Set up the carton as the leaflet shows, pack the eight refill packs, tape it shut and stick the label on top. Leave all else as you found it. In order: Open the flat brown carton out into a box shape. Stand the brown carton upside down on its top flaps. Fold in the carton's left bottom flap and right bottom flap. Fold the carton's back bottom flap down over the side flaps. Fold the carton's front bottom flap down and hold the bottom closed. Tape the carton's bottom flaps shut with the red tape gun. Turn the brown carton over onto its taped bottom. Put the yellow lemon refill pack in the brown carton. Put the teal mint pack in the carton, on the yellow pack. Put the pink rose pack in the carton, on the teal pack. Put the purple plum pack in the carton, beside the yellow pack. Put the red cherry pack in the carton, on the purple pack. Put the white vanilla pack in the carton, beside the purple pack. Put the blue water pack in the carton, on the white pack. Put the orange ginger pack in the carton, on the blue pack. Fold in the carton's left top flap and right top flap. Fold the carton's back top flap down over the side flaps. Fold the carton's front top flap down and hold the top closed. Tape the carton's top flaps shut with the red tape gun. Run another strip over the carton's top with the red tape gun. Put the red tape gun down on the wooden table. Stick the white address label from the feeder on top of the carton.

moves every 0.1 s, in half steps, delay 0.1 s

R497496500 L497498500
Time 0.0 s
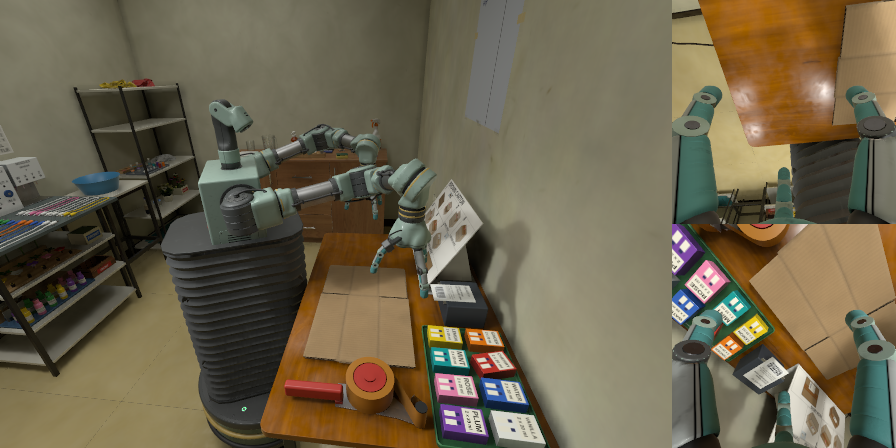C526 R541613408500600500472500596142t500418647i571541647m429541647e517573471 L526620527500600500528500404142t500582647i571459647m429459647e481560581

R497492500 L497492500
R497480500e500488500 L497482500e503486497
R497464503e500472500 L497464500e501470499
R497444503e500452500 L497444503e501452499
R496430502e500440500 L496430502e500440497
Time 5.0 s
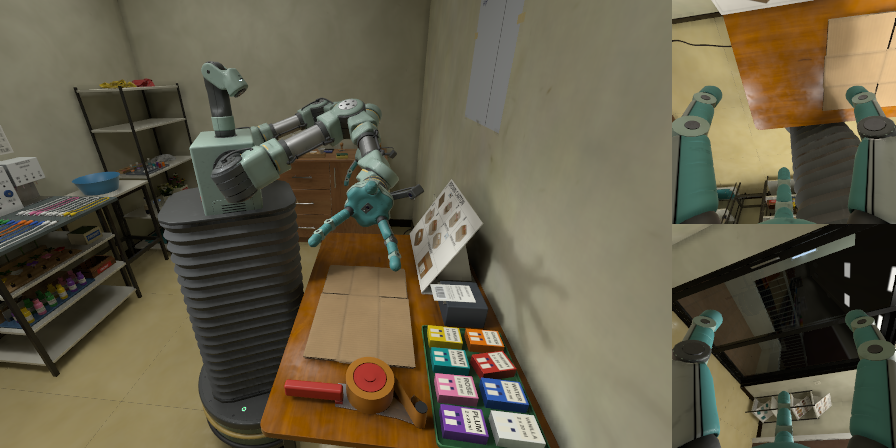C526 R511562360484511402425434505142t500418647i571541647m429541647e508530482 L526595527500600500528500404142t500582647i571459647m429459647e481535581

R543556504535470465500e499502504
R536566514544476473500
R531580529553476490500e499498501
R526590543559472513500e497496500
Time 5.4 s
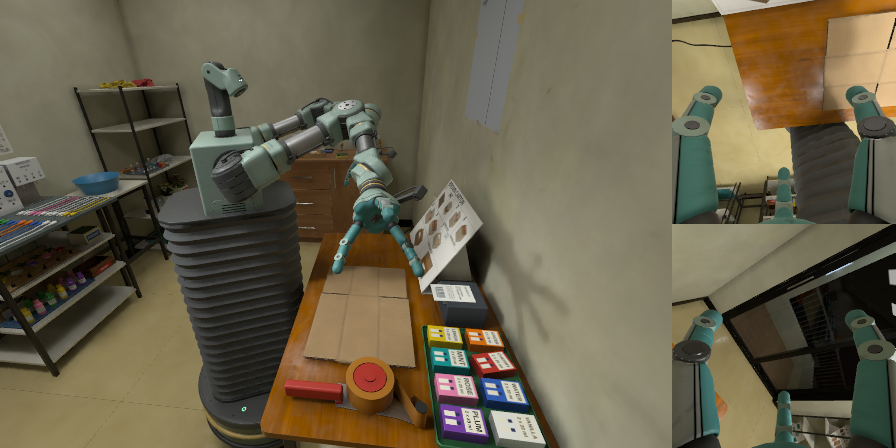C526 R518571361500530405417447483142t500418647i571541647m429541647e507530482 L526595527500600500528500404142t500582647i571459647m429459647e481535581

R512598558562468542500e499500501
R496598570563462564500e499496499
R476592579564458581500
R454580585561456590500
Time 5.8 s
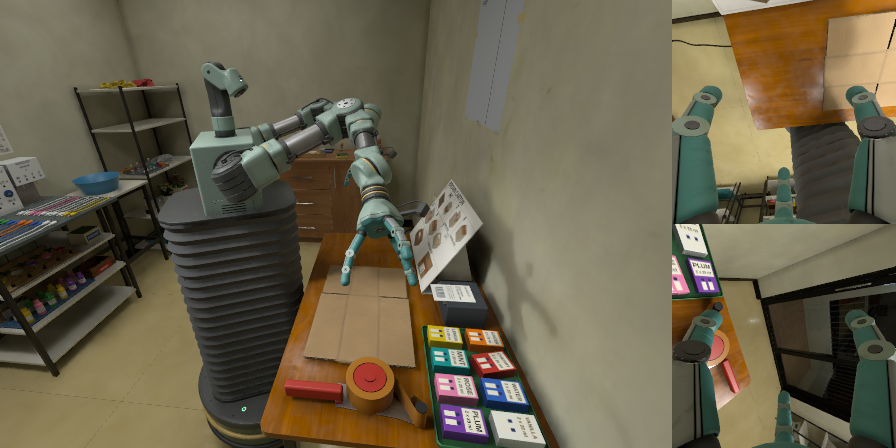C526 R522587370506560420435442451142t500418647i571541647m429541647e507529483 L526595527500600500528500404142t500582647i571459647m429459647e481535581

R435566587562456595500
R421548588559458598500
R410530585558458600500e499500501
R404512583553458601500e497502506
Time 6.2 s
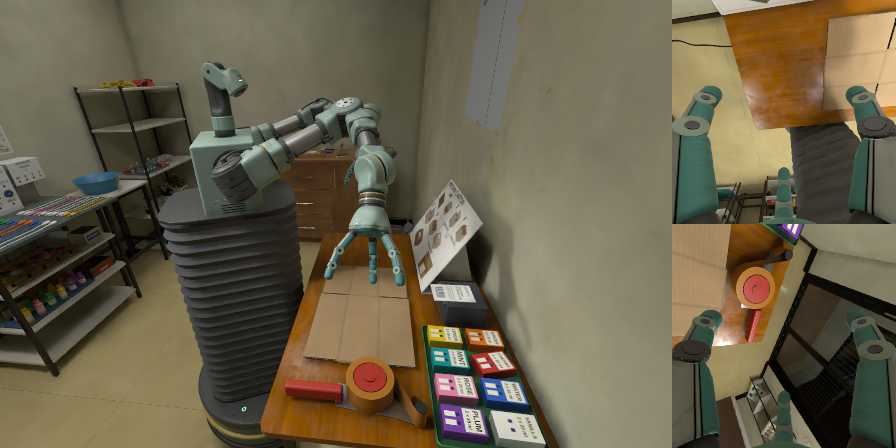C526 R512599385485581443482441421142t500418647i571541647m429541647e506529483 L526595527500600500528500404142t500582647i571459647m429459647e481535581

R404494577552460603500e497500506
R406476569550462601500e497504509
R413458558548464599500e499506507
R423444548543466595500e497508509
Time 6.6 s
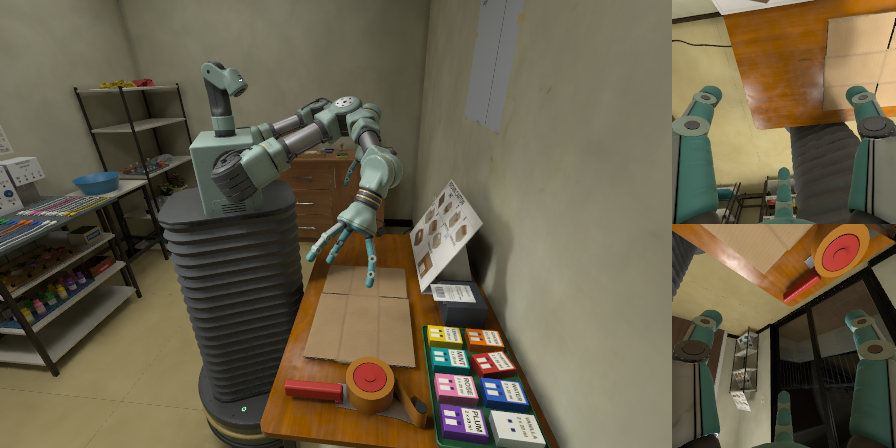C526 R496598397451577459527469409142t500418647i571541647m429541647e506528484 L526595527500600500528500404142t500582647i571459647m429459647e481535581

R434432539539470591500e498508511
R443424532534474586500e499508507
R454418523530478582500e500508506
R465418517524482577500e500508506
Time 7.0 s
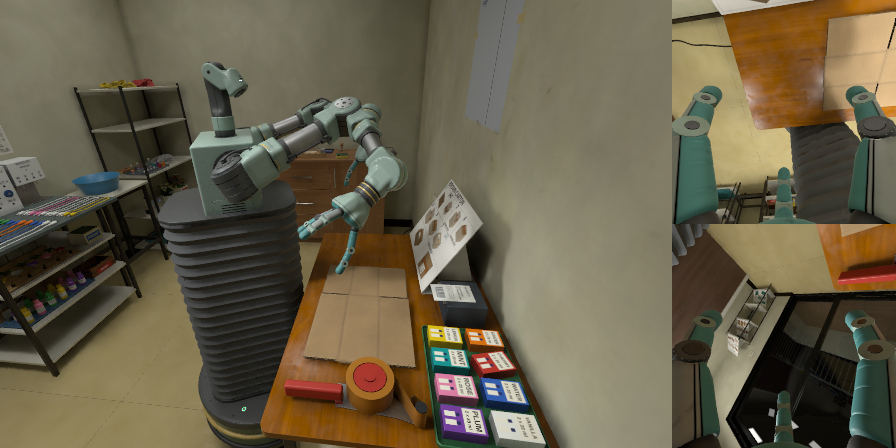C526 R485587404424554463549508413142t500418647i571541647m429541647e505529486 L526595527500600500528500404142t500582647i571459647m429459647e481535581

R478420512520484570500e500508506
R485424510516486562500e500508506
R493428507513488556500e500508506
R496434507510492548500e502508504
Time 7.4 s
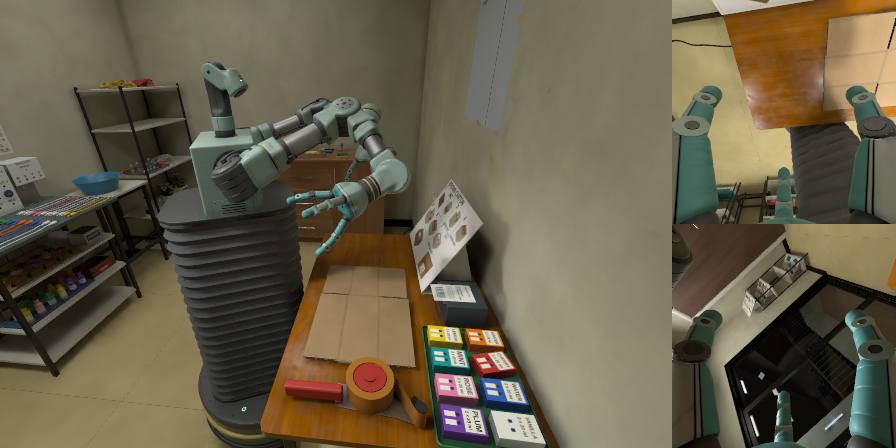C526 R481574406412527460548536420142t500418647i571541647m429541647e504529487 L526595527500600500528500404142t500582647i571459647m429459647e481535581

R499444504509494541500e502508504
R502454504505496532500e502508504
R503464503504496525500e503508500
R501474501502496518500
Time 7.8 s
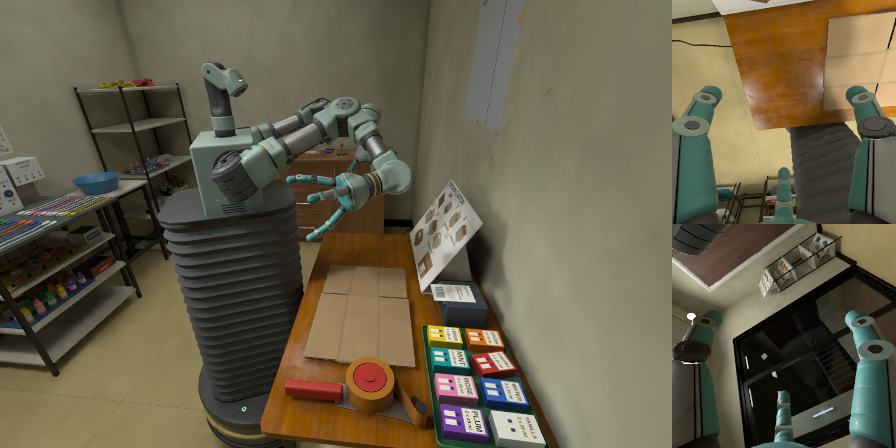C526 R481565406410509458541550424142t500418647i571541647m429541647e504529487 L526595527500600500528500404142t500582647i571459647m429459647e481535581

hold
R497490500
hold
hold
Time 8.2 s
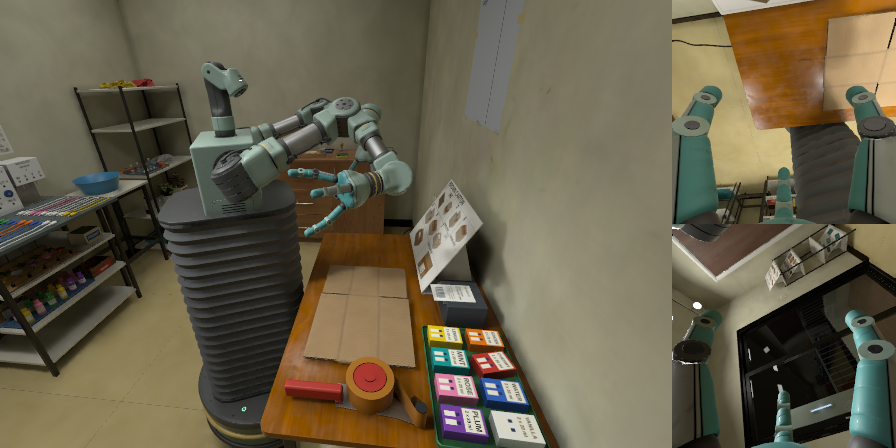C526 R482562406410504456539553425142t500418647i571541647m429541647e504529488 L526595527500600500528500404142t500582647i571459647m429459647e481535581

hold
hold
hold
hold
R494496500
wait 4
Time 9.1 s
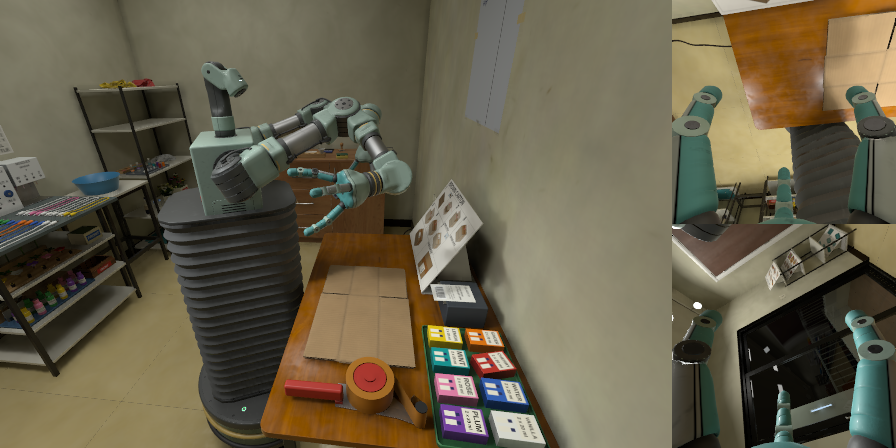C526 R482562406410504456539553425142t500418647i571541647m429541647e504529488 L526595527500600500528500404142t500582647i571459647m429459647e481535581

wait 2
R497500497499502499500
R498502496498502496500
R498506493495504493500
R500508489493504490500e511520497
R499512486490504488500e514526494
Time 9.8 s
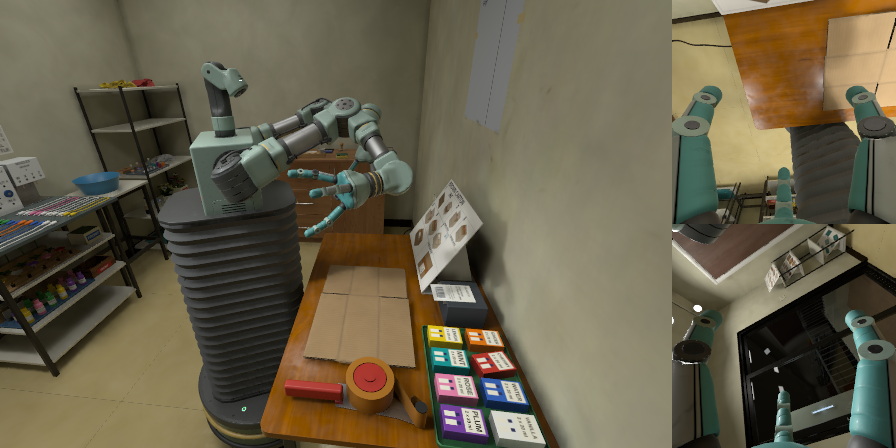C526 R482563406410505457539551424142t500418647i571541647m429541647e504529487 L526595527500600500528500404142t500582647i571459647m429459647e481535581

R502512483490504485500e515530492
R502516480488504483500e517530491
R505516477485506481500e519534488
R506518473482506478500e521538486
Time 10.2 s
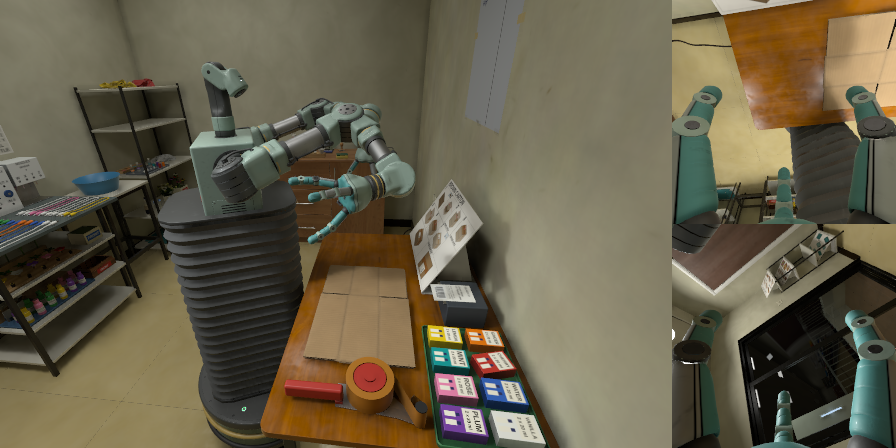C526 R482566403409510459541543420142t500418647i571541647m429541647e506533486 L526595527500600500528500404142t500582647i571459647m429459647e481535581

R507520469479506475500e522544485
R510518463476504475500e522546482
R514518458474504473500e522548482
R515516454472502471500e523552478
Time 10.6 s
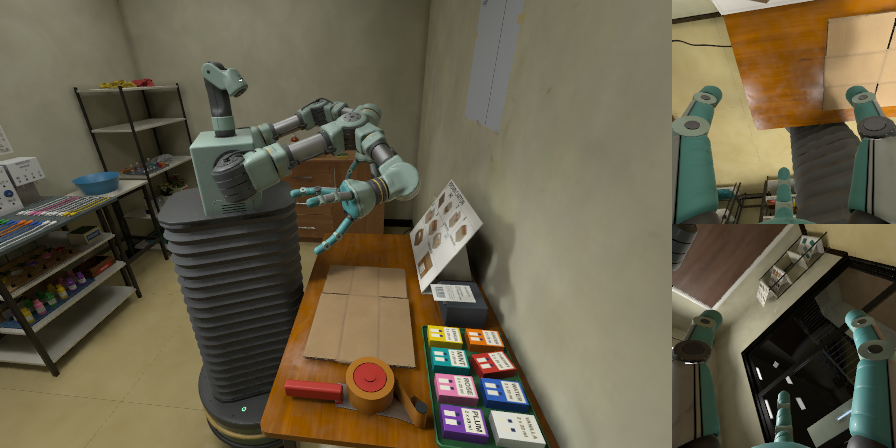C526 R484569398410517461543529414142t500418647i571541647m429541647e510539484 L526595527500600500528500404142t500582647i571459647m429459647e481535581

R519516450469502469500e522554479
R521512445466502469500e522556477
R523510440463500466500e523562469
R524504435465500465500e521562468
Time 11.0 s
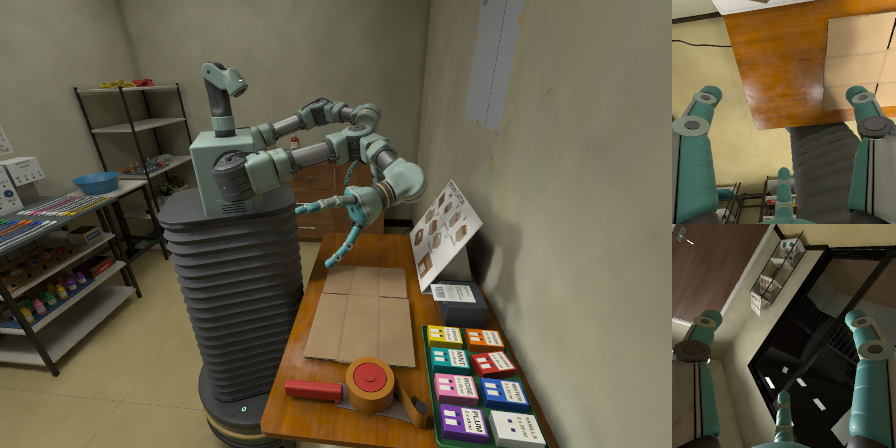C526 R488572390412525459544506410142t500418647i571541647m429541647e513546480 L526595527500600500528500404142t500582647i571459647m429459647e481535581

R526500431463498463500e521562462
R527494430465496462500e521562457
R524490427466496460500e521560454
R524482424470496459500e519554447 Le501502499
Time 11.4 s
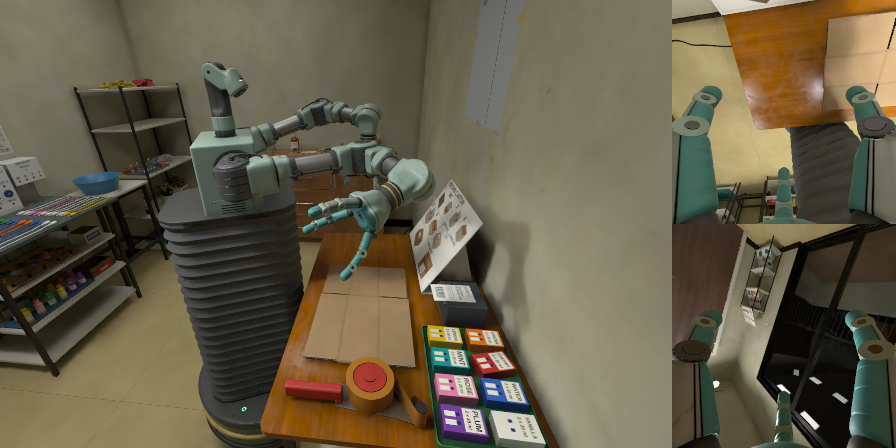C526 R492573379418533452543480412142t500418647i571541647m429541647e517556474 L526595527500600500528500404142t500582647i571459647m429459647e481535581

R521476421473494459500e518548440 Le503506497
R520468420476492458500e517540431
R518460421480490460500e514536432
R518454421482486461500e513530427
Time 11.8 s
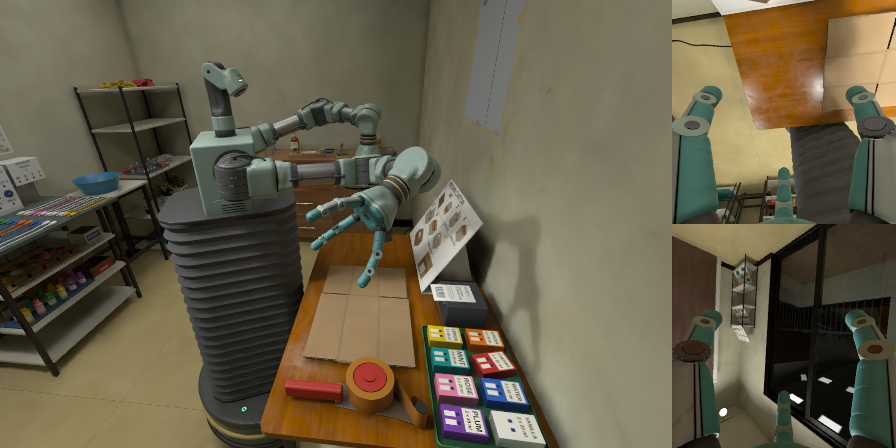C526 R497570366429543445538458418142t500418647i571541647m429541647e520563465 L526595526500600500528500404142t500582647i571459647m429459647e481535581

R520446423483482462500e511526420
R520436423483478465500e508520420
R523426423482472470500e506520421
R527416424479468472500e503518418
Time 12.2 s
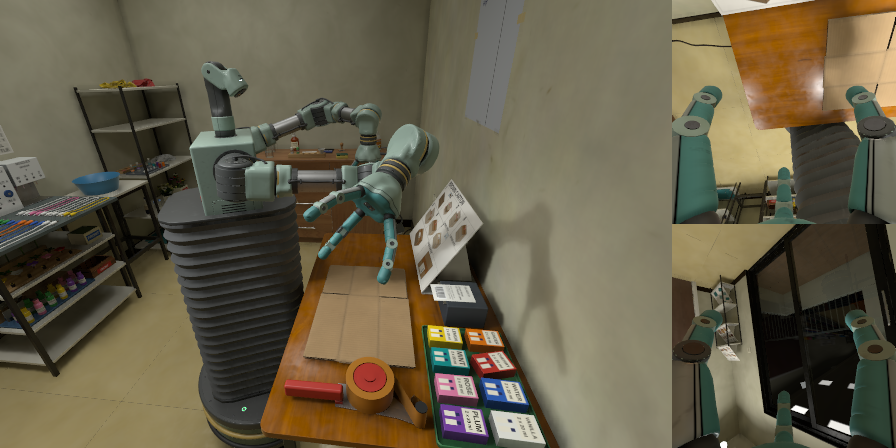C526 R501562353444551435535443426142t500418647i571541647m429541647e522567452 L526595526500600500528500404142t500582647i571459647m429459647e481535581

R531404425475462480500e500516415
R537392431471458484500e497514412
R542378438467454491500e492516411
R548370446465450500500e490512411
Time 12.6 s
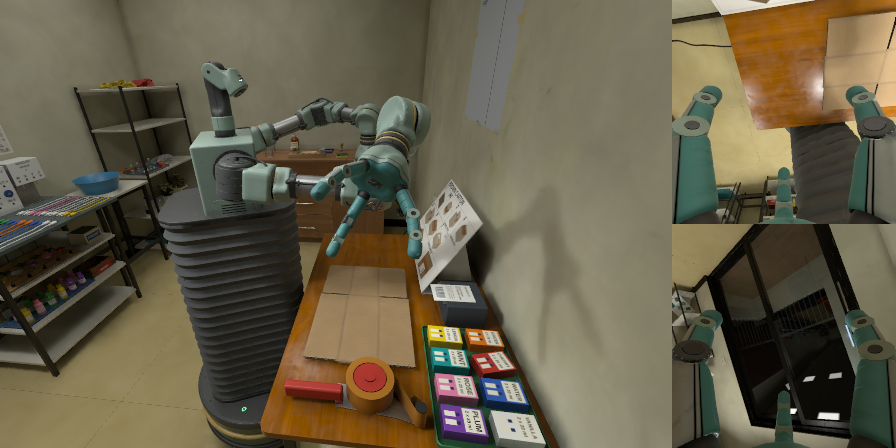C526 R508545340467545417542429444142t500418647i571541647m429541647e522570435 L526595526500600500528500404142t500582647i571459647m429459647e481535581

R555360458459448509500e485514410
R564356472457446517500e481514409
R572356487451444526500e477516407
R582360503450444536500e472514406
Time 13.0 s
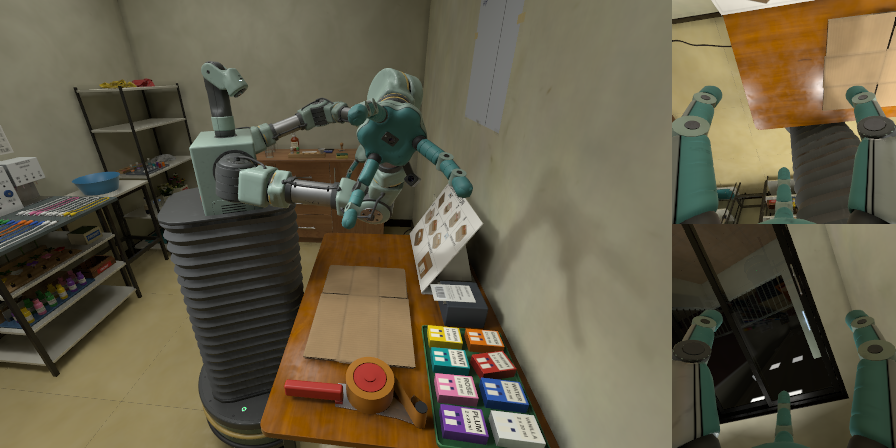C526 R517526334487527405557423471142t500418647i571541647m429541647e520571424 L526595526500600500528500404142t500582647i571459647m429459647e481535581

R591368519448444544500e470510409
R602382537448444553500e464510407
R611400551446446561500e461508409
R618424563445448569500e455506407
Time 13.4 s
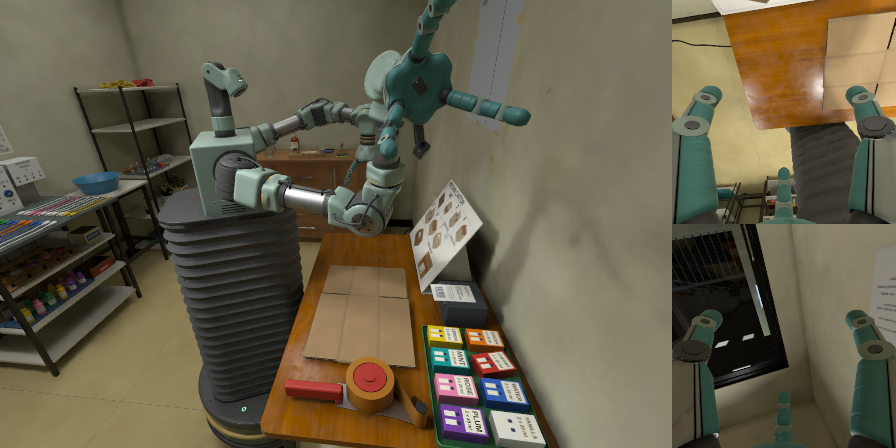C526 R532505336513500401577437510142t500418647i571541647m429541647e515572410 L526595526500600500528500404142t500582647i571459647m429459647e481535581

R624452572445450577500e451504408
R629484576447452584500e447502410
R629518576448454591500e444498413
R626556570450456595500e437498412
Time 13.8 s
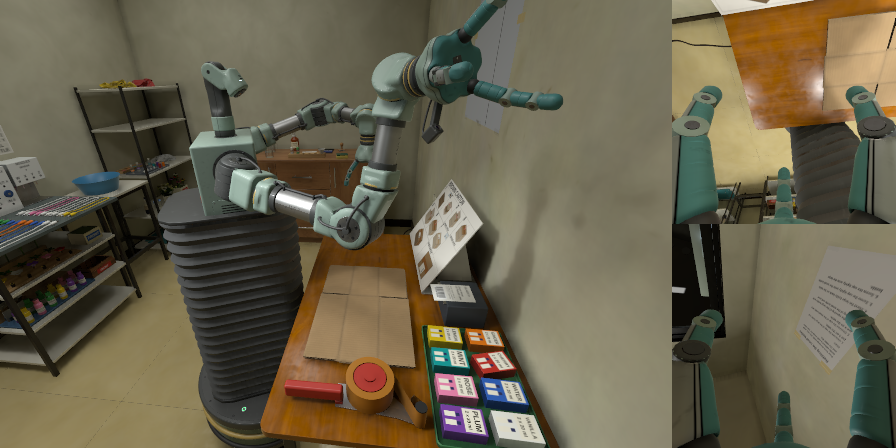C526 R556497349546484413587488548142t500418647i571541647m429541647e506572392 L526595526500600500528500404142t500582647i571459647m429459647e481535581

R617598556454460599500e432496412
R600642533461464601500e420500410
R570688492475474597500e404500403
R526706440496488578500e390498401
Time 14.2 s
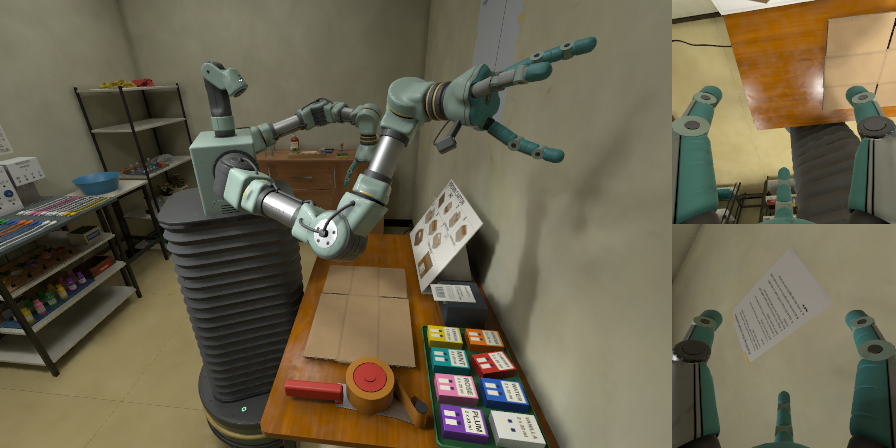C526 R573513356566494425571538559142t500418647i571541647m429541647e498572382 L526595527500600500528500404142t500582647i571459647m429459647e481535581

R478684395516508548500e389488408
R443632371529526510500
R423572368532536478500
R419526378530540456500
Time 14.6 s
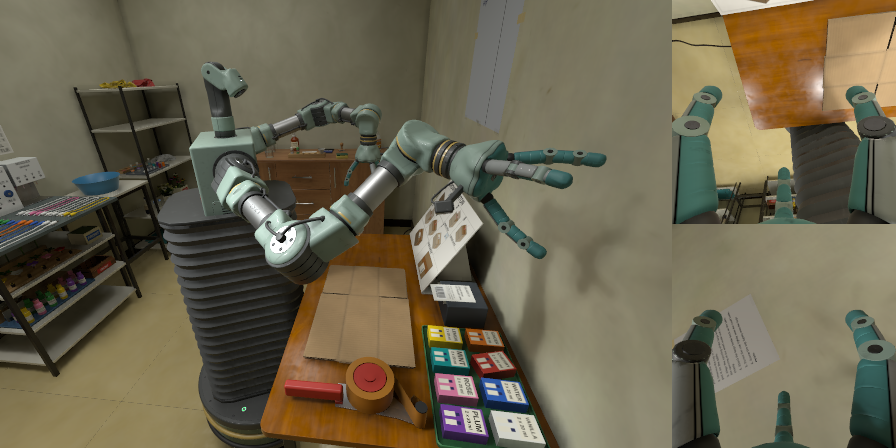C526 R571542340562515423562551560142t500418647i571541647m429541647e480571366 L526595526500600500528500404142t500582647i571459647m429459647e481535581

R420490393523538443500
R426466407517536437500
R432448423513530433500
R441436440509524432500e463448484
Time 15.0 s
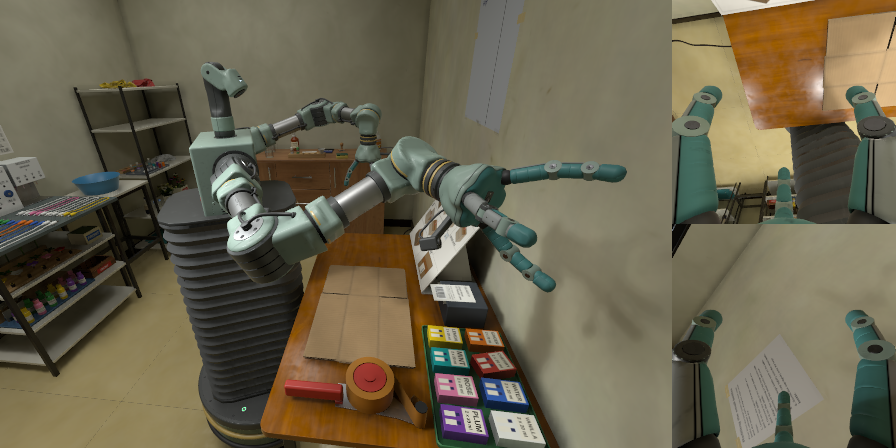C526 R559541322549508413584521550142t500418647i571541647m429541647e468564359 L526595527500600500528500404142t500582647i571459647m429459647e481535581

R450424457504518430500e468440490 Le503500494
R464416474502510431500e479432497
R477410492499504431500e492432503
R490402510497498429500e497430509
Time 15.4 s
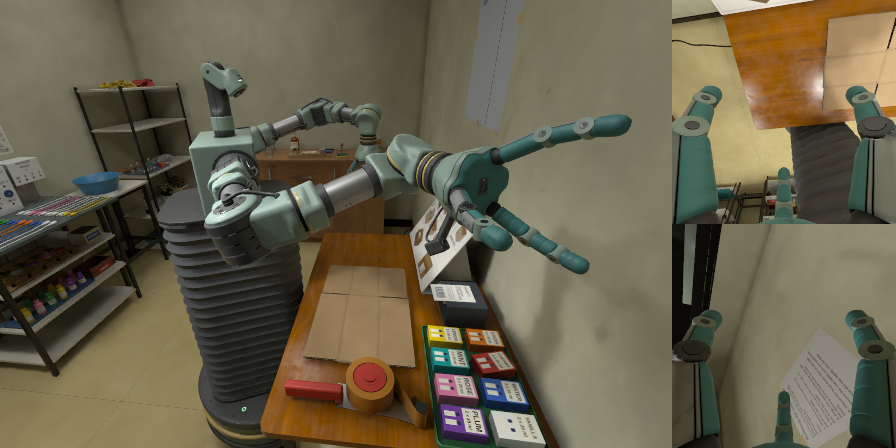C526 R552528315540492409590483541142t500418647i571541647m429541647e461552357 L526595526500600500528500404142t500582647i571459647m429459647e481535581

R504406525496492434500e503426514
R517408540495486435500e514422521
R529414554495480438500e519422526
R539420566495474441500e528426531
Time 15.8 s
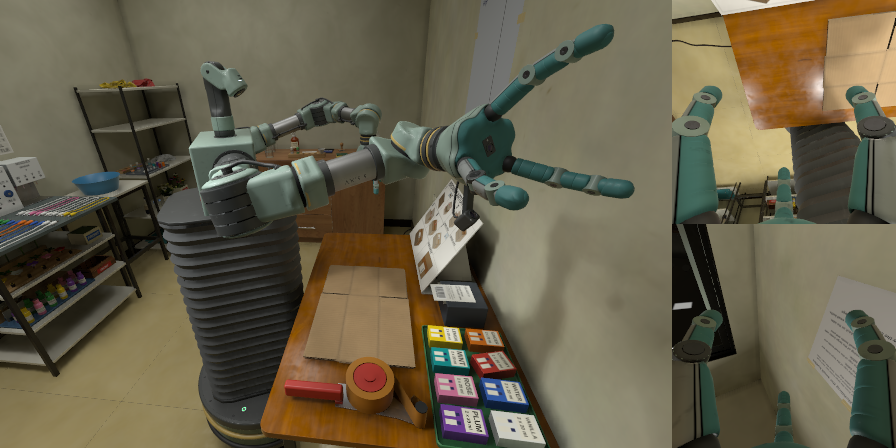C526 R553515318539478411578457545142t500418647i571541647m429541647e461543358 L526595526500600500528500404142t500582647i571459647m429459647e481535581

R550428576497470445500e535432535
R557438583498466449500e543438539
R560450588501466452500e548446542
R563466588504466457500e551454545
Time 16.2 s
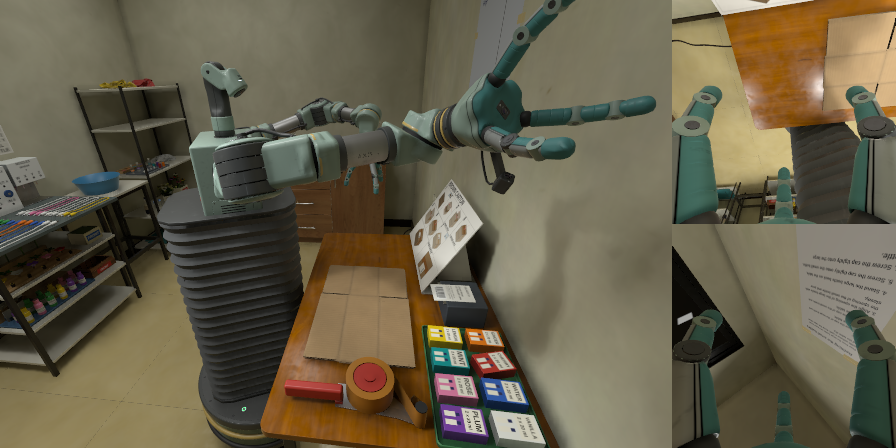C526 R563503332544462419551436557142t500418647i571541647m429541647e467531365 L526595527500600500528500404142t500582647i571459647m429459647e481535581

R560480586506468462500e556462546
R557494577507472466500e557468547
R549508568509478467500e557476547
R542518558509484470500e558482549
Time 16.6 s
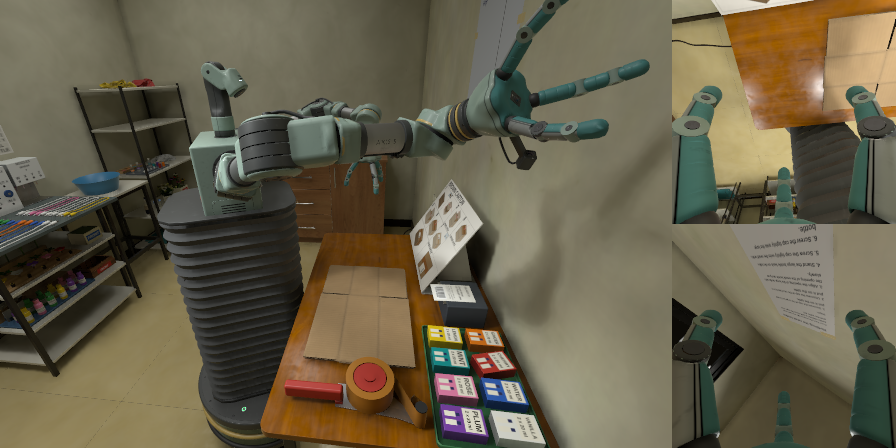C526 R572501343548456424530427561142t500418647i571541647m429541647e473526370 L526595527500600500528500404142t500582647i571459647m429459647e481535581

R534528545509490473500e558490546
R525532537508496477500e557496545
R518536528506500479500e555500543
R512538522505504480500e553504543
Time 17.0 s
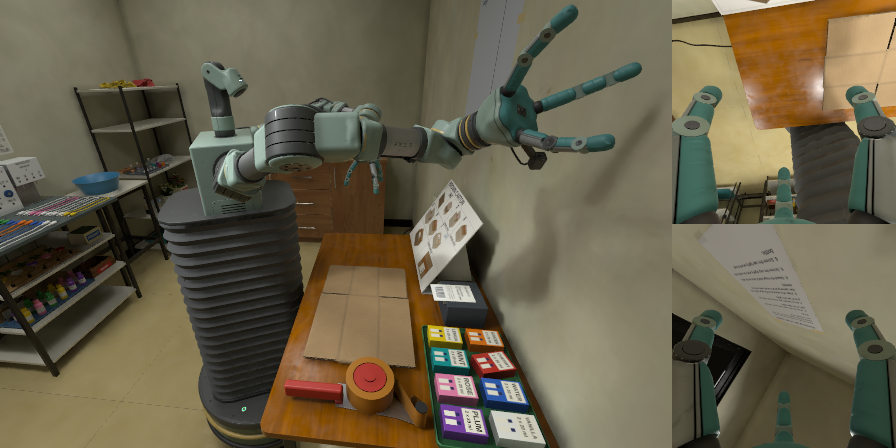C526 R578506350545453424515420559142t500418647i571541647m429541647e482524376 L526595527500600500528500404142t500582647i571459647m429459647e481535581

R505540518502506483500e551506542
R501538514501508484500e548510539
R496536513498510485500e545512537
R495532512497510486500e544514535
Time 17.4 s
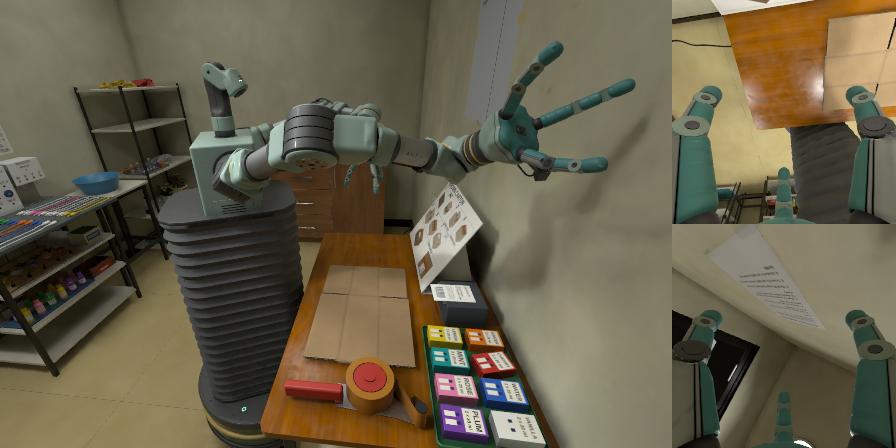C526 R579512353539450422509418557142t500418647i571541647m429541647e488525382 L526595527500600500528500404142t500582647i571459647m429459647e481535581

R492528512495510487500e542514534
R492526512495510487500e538516533
R491522513494510489500e535518530
R492520512494508492500e532516527
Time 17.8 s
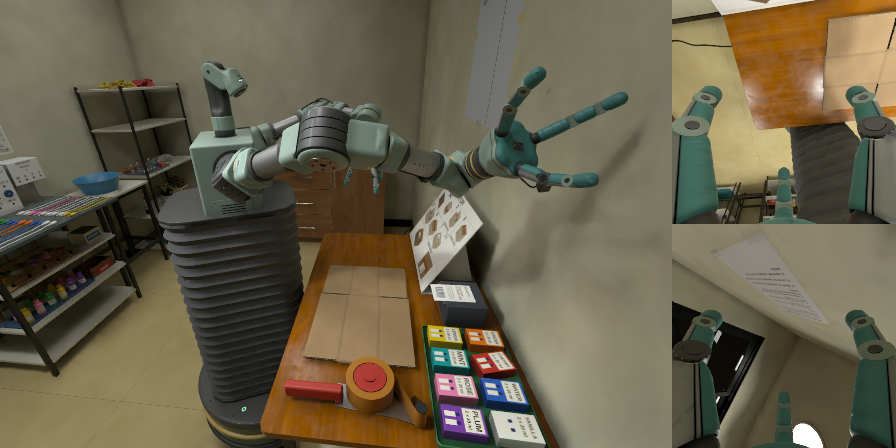C526 R579517354530446422506419559142t500418647i571541647m429541647e494526386 L526595526500600500528500404142t500582647i571459647m429459647e481535581

R492516512494508492500e528514526
R492514512494506495500e525512523
R493510510494504495500e522512520
R492508509496504496500e519512518
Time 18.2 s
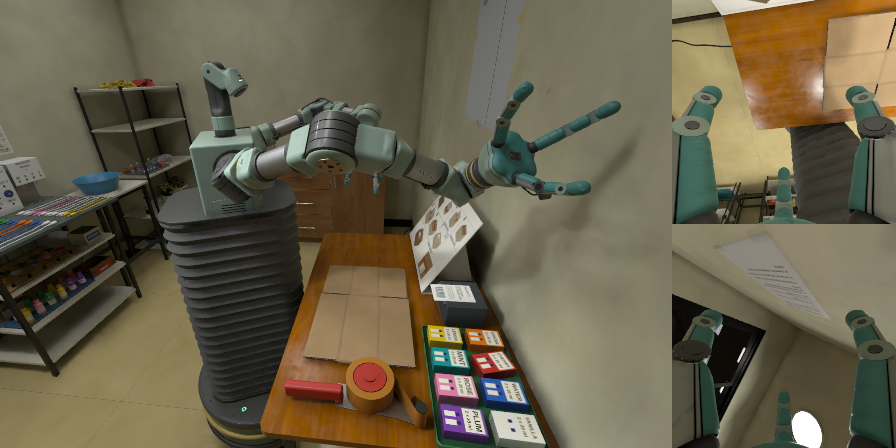C526 R578521356525442423506421561142t500418647i571541647m429541647e497528389 L526595526500600500528500404142t500582647i571459647m429459647e481535581

R493504507496502496500e516510515
R495502506497502497500
hold
R494498503
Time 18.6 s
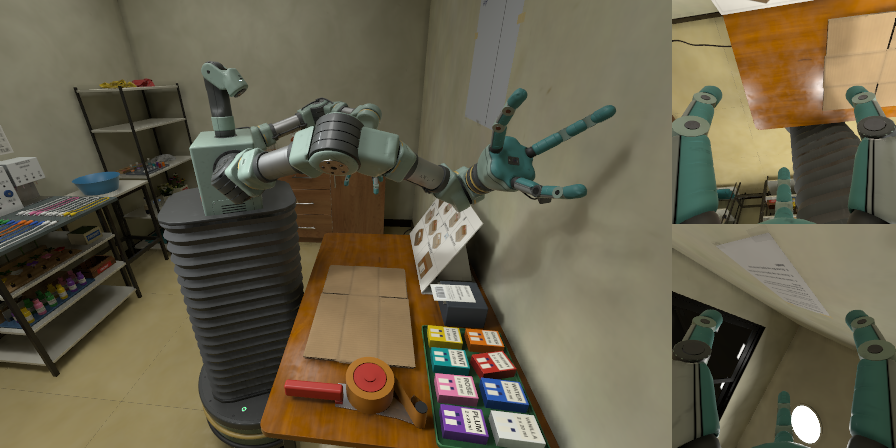C526 R578522356523440424505422563142t500418647i571541647m429541647e499529390 L526595527500600500528500404142t500582647i571459647m429459647e481535581

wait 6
R494494503
hold
hold
hold
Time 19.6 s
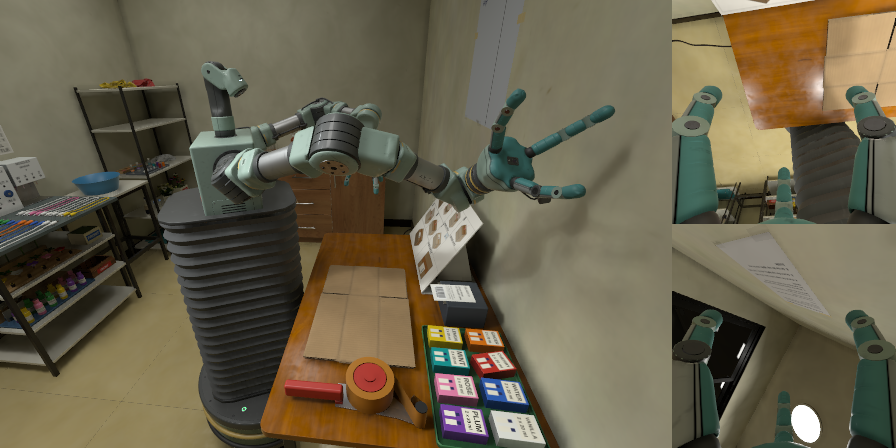C526 R577522357523440424505422563142t500418647i571541647m429541647e499530390 L526595526500600500528500404142t500582647i571459647m429459647e481535581

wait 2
R496494502500498500500
R497492497501496499500
R497488494501492499500
R498486490501490499500
R501484487503486500500
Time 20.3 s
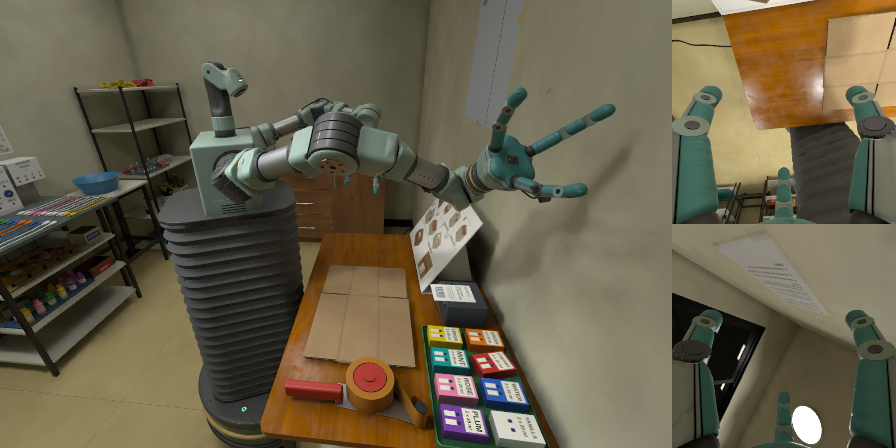C526 R577521356524440424504422562142t500418647i571541647m429541647e498529390 L526595526500600500528500404142t500582647i571459647m429459647e481535581

R502482483504482501500
R504480481504478501500
R505480480506474503500
R506482481506472505500
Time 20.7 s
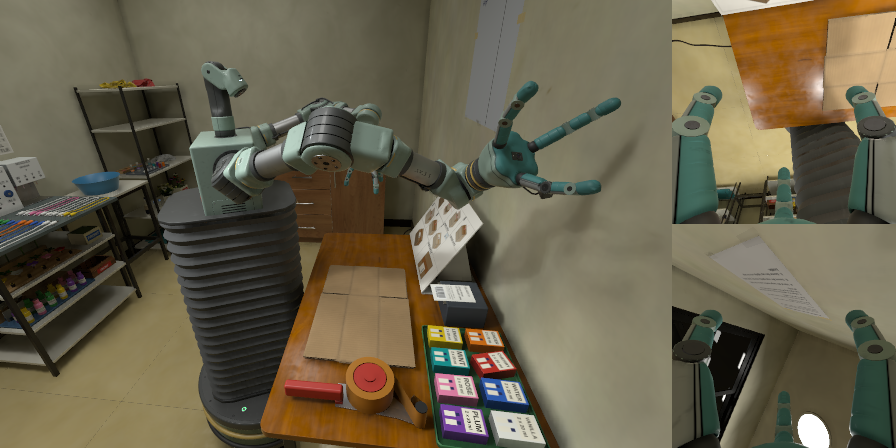C526 R579519354531441425498421561142t500418647i571541647m429541647e495526388 L526595526500600500528500404142t500582647i571459647m429459647e481535581

R509484481507468507500
R512488484507464510500
R512492487508462512500
R512500490506460517500
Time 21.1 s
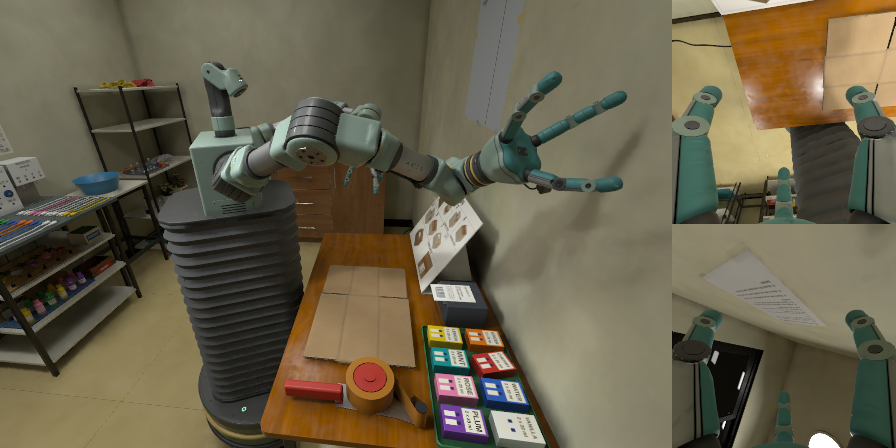C526 R581517351545445429491419557142t500418647i571541647m429541647e489522384 L526595526500600500528500404142t500582647i571459647m429459647e481535581

R513508495506458520500e449486467
R513520504507456525500e446490464
R510532512507452528500e443496461
R508546521505450532500e441498461
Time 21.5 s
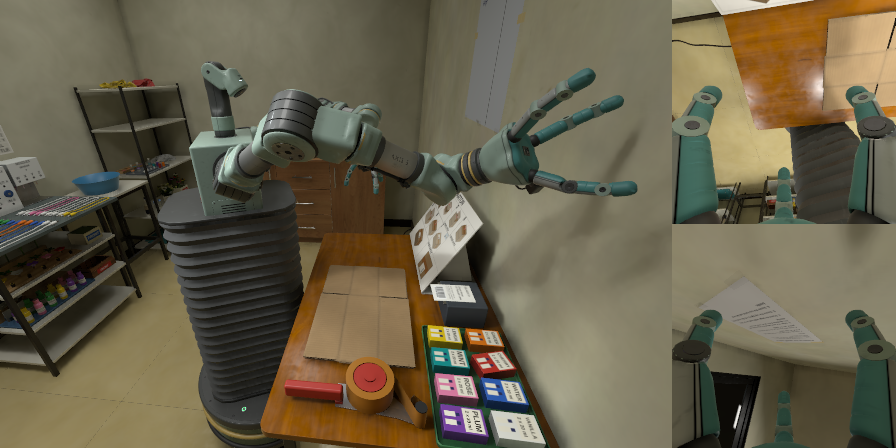C526 R585519350567455441487415551142t500418647i571541647m429541647e478519376 L526595527500600500528500404142t500582647i571459647m429459647e481535581

R503558532507448537500e441502461
R497572544506448541500e441506461
R489584556506446544500e441510461
R481598567503446547500e442516463
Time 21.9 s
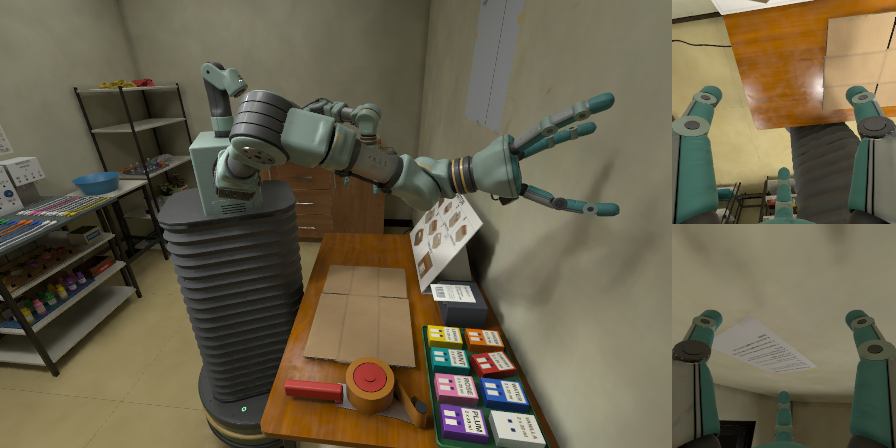C526 R586528354586469459490411545142t500418647i571541647m429541647e470519372 L526595526500600500528500404142t500582647i571459647m429459647e481535581

R470610579503444549500e445524462
R461622589502444551500e446530464
R449628600501442552500
R436632604498442552500
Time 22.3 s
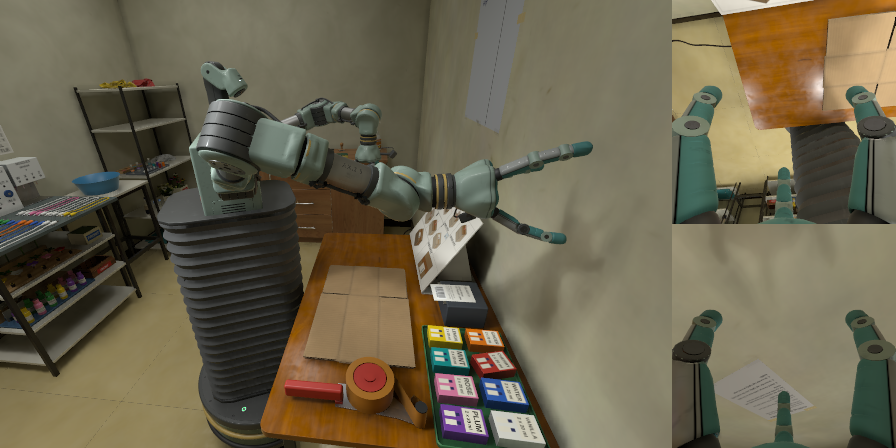C526 R583548368599497490502409542142t500418647i571541647m429541647e458523364 L526595526500600500528500404142t500582647i571459647m429459647e481535581

R425634610496442554500
R412634612495442553500
R402632614493444551500
R395626610492444550500
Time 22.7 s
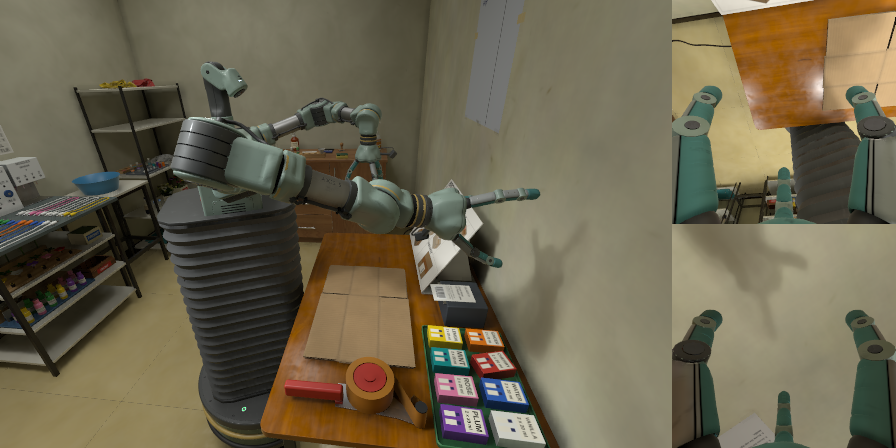C526 R573568383596522516513412545142t500418647i571541647m429541647e452527361 L526595526500600500528500404142t500582647i571459647m429459647e481535581

R388620606489444547500
R385612598488446546500e479552478
R382602589485448543500e487552482
R383594579483450542500e488548483
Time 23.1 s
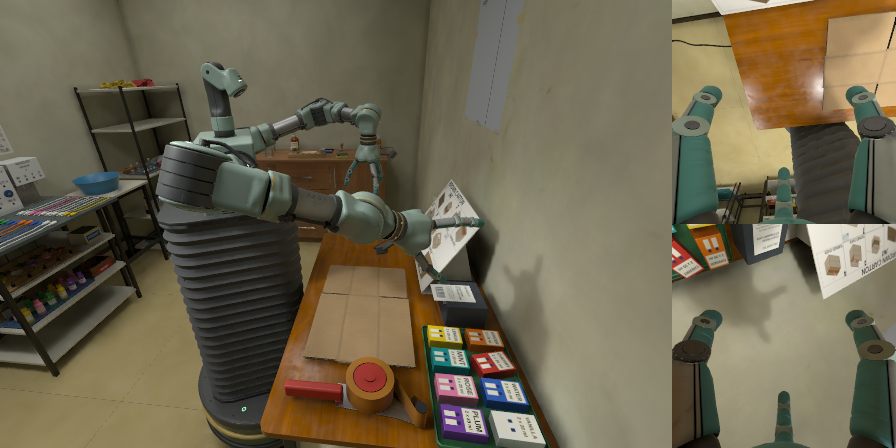C526 R556588401578547541520419554142t500418647i571541647m429541647e447534357 L526595526500600500528500404142t500582647i571459647m429459647e481535581

R387584569483454539500e495548487
R392576558483456536500e501546490
R399566550481460532500e501544490
R405558540483464528500e500538492
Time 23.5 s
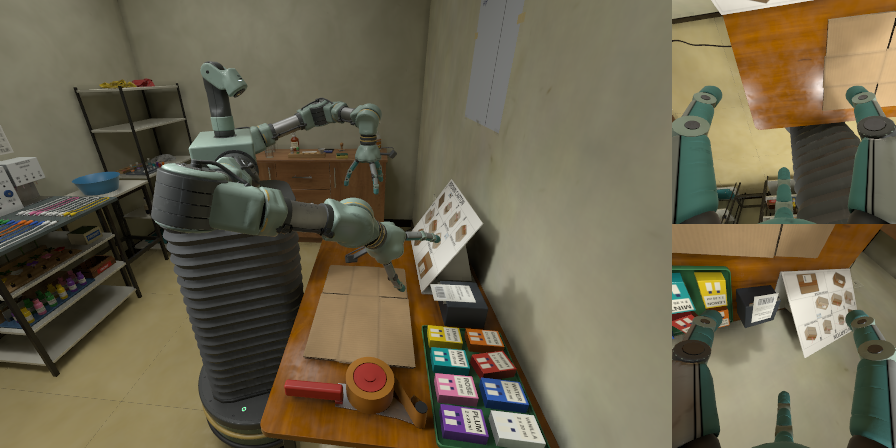C526 R538604413554565553521428567142t500418647i571541647m429541647e445541355 L526595527500600500528500404142t500582647i571459647m429459647e481535581

R415550533483468525500e505536494
R423542524485472522500e504530496
R433534519485474519500e508528497
R443528515486478515500e506524497
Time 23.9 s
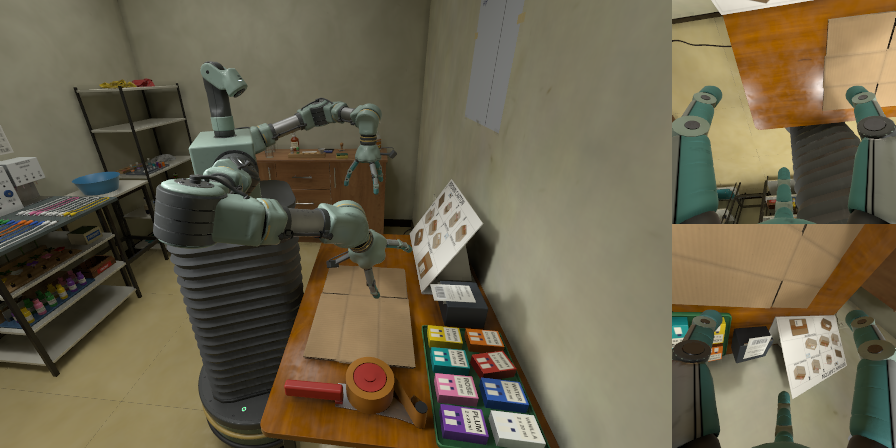C526 R523613418534577555517438576142t500418647i571541647m429541647e444546354 L526595527500600500528500404142t500582647i571459647m429459647e481535581

R451522512488482513500e511522500
R462516508490486510500e507516498
R470510505492490509500e508512500
R480506504495492506500e508510500
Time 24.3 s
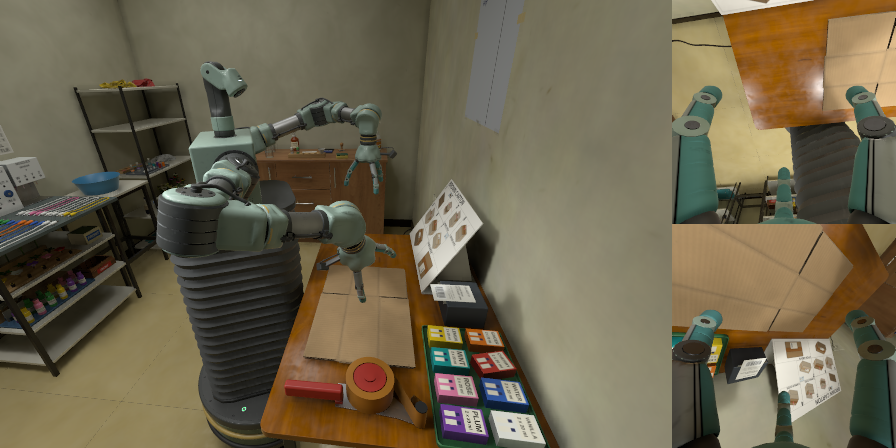C526 R514618420521583552513445582142t500418647i571541647m429541647e445549353 L526595526500600500528500404142t500582647i571459647m429459647e481535581

hold
R493500502
hold
hold
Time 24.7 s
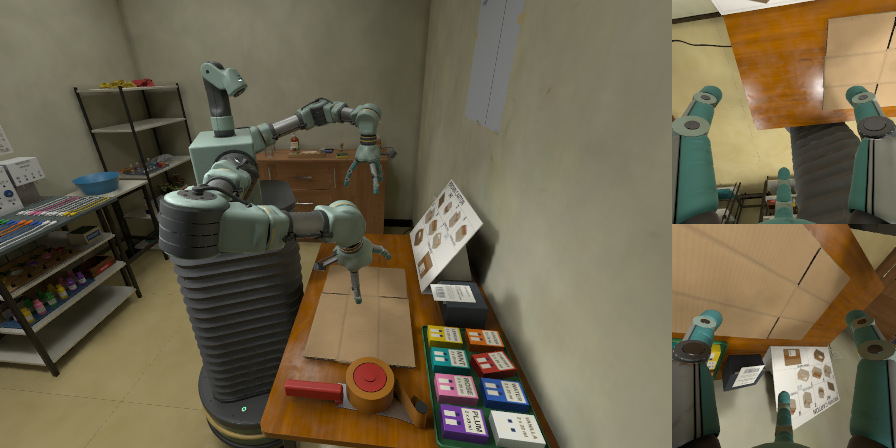C526 R513619420518584551512447584142t500418647i571541647m429541647e445550353 L526595526500600500528500404142t500582647i571459647m429459647e481535581

hold
hold
hold
R500498500
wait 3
R495524514500498503500t500502500i498499500m502499500 L497506506500484500500t500497500i498501500m502501500
R491554527500494506500t500511500i491495500m509495500 L497516509501466499500t500489500i490506500m510506500
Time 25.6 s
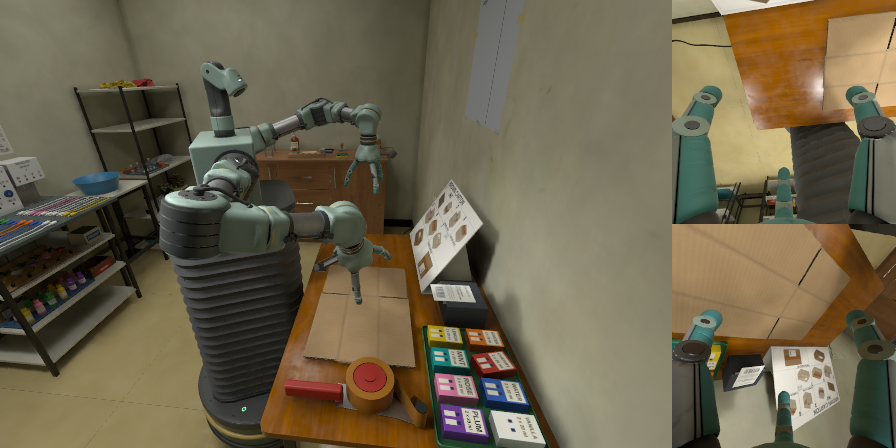C526 R513619420518584551512446584142t500418647i571541647m429541647e445550353 L526595526500600500528500404142t500582647i571459647m429459647e481535581

R489590544500492511500t500512500i490494500m510494500 L501528514501442499500t500488500i490506500m510506500
R486608550499490513500t500510500i491495500m509495500 L501538517503426497500t500490500i490505500m510506500
R488600549500492511500t500507500i491495500m509495500 L502544521504416498500t500493500i491505500m509505500
R487578537500494508500t500506500i491495500m509495500 L502546521504410498500t500494500i490506500m510505500
